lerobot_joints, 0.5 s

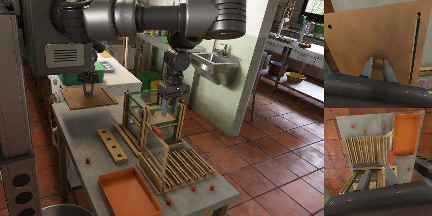R joints 105 44 -124 132 -65 -7 78, 391 -295 307, 0 0 -100, -100 -9 0, 40. L joints 73 43 -123 130 -61 -37 57, 291 282 154, 0 0 -100, 91 -41 1, 27. Torso joints 928. Base. Camera -183 -975 762, 56 70 -45, 81 -57 12
{"right_j1.pos": 105.0, "right_j2.pos": 43.9, "right_j3.pos": -123.7, "right_j4.pos": 131.6, "right_j5.pos": -65.4, "right_j6.pos": -6.6, "right_j7.pos": 78.0, "right_grip.pos": 36, "left_j1.pos": 73.5, "left_j2.pos": 42.5, "left_j3.pos": -123.2, "left_j4.pos": 130.3, "left_j5.pos": -60.6, "left_j6.pos": -37.4, "left_j7.pos": 57.1, "left_grip.pos": 25, "t1.pos": 927.9, "forward.pos": 0.0, "left.pos": 0.0, "turn_left.pos": 0.0}

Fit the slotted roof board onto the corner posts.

{"right_j1.pos": 105.3, "right_j2.pos": 43.8, "right_j3.pos": -124.5, "right_j4.pos": 131.4, "right_j5.pos": -64.7, "right_j6.pos": -6.7, "right_j7.pos": 77.7, "right_grip.pos": 36, "left_j1.pos": 96.3, "left_j2.pos": 36.7, "left_j3.pos": -117.3, "left_j4.pos": 140.1, "left_j5.pos": -70.6, "left_j6.pos": -14.6, "left_j7.pos": 75.2, "left_grip.pos": 0, "t1.pos": 928.6, "forward.pos": -0.1, "left.pos": 0.0, "turn_left.pos": 0.0}
